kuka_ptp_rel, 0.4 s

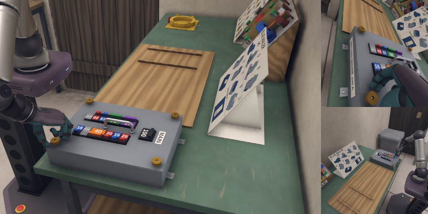R joints 53 40 -12 85 40 80 -136, 364 -344 89, 0 0 -100, 55 83 0, 37, tips 15 21 124, 24 72 126, 6 72 125, -10 40 66, -21 39 59. Torso joints 670. Base. Camera 844 -919 672, -21 80 -56, 96 26 1

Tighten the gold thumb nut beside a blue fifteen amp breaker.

PTP_REL {A1 -0.02, A2 -0.03, A3 0.03, A4 0.17, A5 0.01, A6 -0.14, A7 -0.06}
GRIP(26.2)
SET_thumb({thumb_x 0.4, thumb_y 6.2, thumb_z -0.4})
SET_index({index_x 0.0, index_y -6.2, index_z 0.0})
SET_middle({middle_x 0.0, middle_y -5.2, middle_z -0.1})
